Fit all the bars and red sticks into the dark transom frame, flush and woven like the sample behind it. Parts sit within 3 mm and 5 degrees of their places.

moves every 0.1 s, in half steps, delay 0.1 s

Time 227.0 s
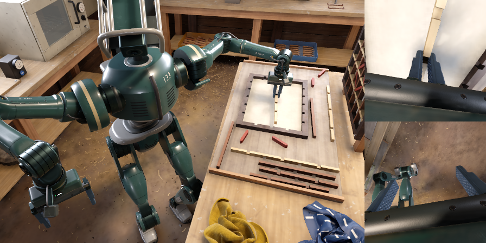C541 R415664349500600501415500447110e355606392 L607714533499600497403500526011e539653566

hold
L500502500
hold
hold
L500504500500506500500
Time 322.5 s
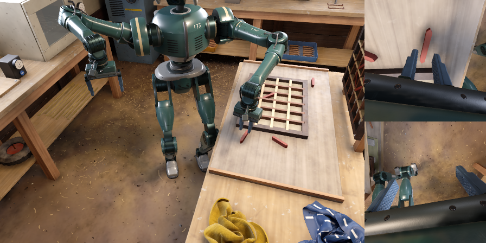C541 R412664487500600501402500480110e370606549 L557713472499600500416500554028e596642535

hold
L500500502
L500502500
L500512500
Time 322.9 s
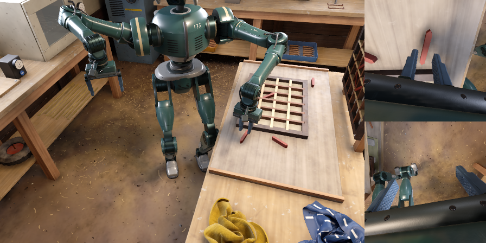C541 R412664487500600501402500480110e370606549 L557713472499600499416500554028e596642535

L500526502
L500536502
L500540500
L500534500
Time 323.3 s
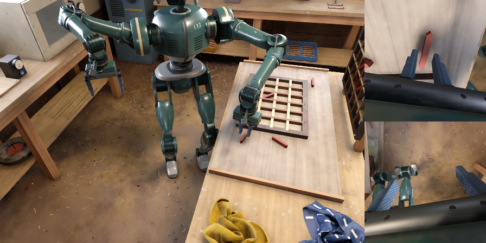C541 R412664487500600501402500480110e370606549 L557720472499600499416500554028e595645535

L500524500
L498512500
hold
L500500500
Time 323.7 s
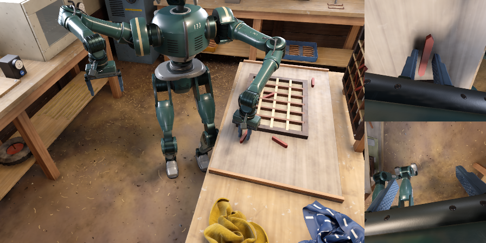C541 R412664487500600501402500480110e370606549 L557723472499600499416500554028e595647534

L500500500500500500472
hold
L500500500
hold
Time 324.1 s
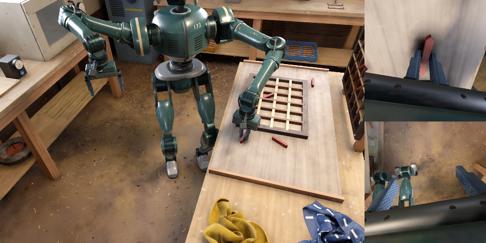C541 R412664487500600501402500480110e370606549 L557723472499600499416500554012e595647534

hold
hold
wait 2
L500482500
L502464500
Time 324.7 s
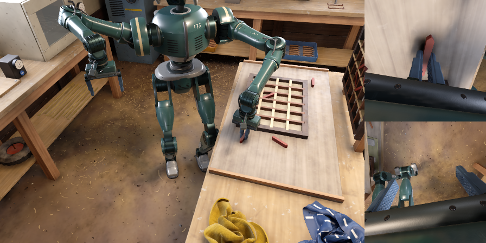C541 R412664487500600501402500480110e370606549 L557723472499600499416500554011e595647534

L508452507
L517454515
L530462526
L543476539500502500500
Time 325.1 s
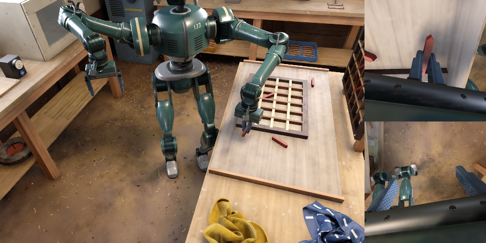C541 R412664487500600501402500480110e370606549 L561713475499600499416500555011e600642538

L560482554500506500500
L572486565502512500500e559482572
L577488571502520500500
L577490571502526500500
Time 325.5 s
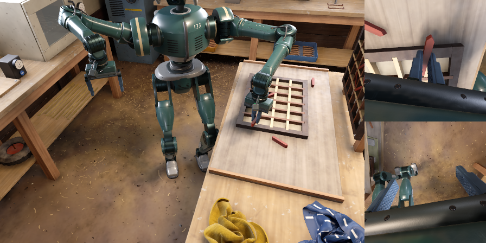C541 R412664487500600501402500480110e370606549 L575710488499600499421500562011e612639553

L577494571500528500500
L577498569500528500500
L577502569500528500500
L577506569502528498500
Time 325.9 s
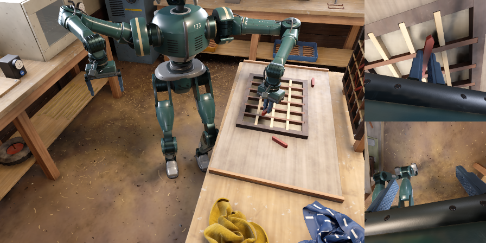C541 R412664487500600501402500480110e370606549 L592709503499600498436501577011e621640572

L577510569502528498500
L576512567500528500500
L566516559500522500500
L551518548500516500500
